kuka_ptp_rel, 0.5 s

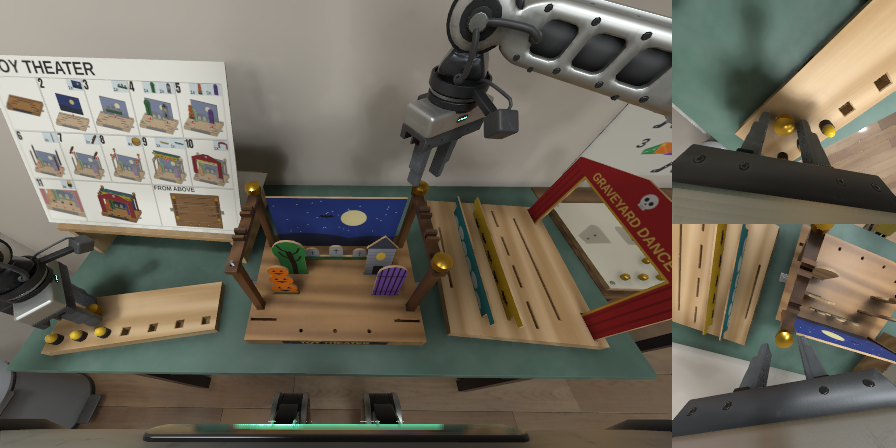R joints 91 39 -82 102 -87 98 -147, 437 -150 252, 0 0 -100, -50 87 0, 38. L joints 88 95 -121 105 -100 57 -36, 281 485 38, 0 0 -100, -76 -65 0, 40. Torso joints 420. Base. Head 0 52. Camera 115 0 526, 61 0 -79, 0 -100 0

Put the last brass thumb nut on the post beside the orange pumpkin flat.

R: PTP_REL {A1 0.00, A2 0.07, A3 0.02, A4 0.09, A5 0.00, A6 -0.01, A7 0.02}
L: PTP_REL {A1 0.95, A2 1.87, A3 2.30, A4 1.82, A5 0.12, A6 3.39, A7 -0.11}
L: GRIP(0.0)
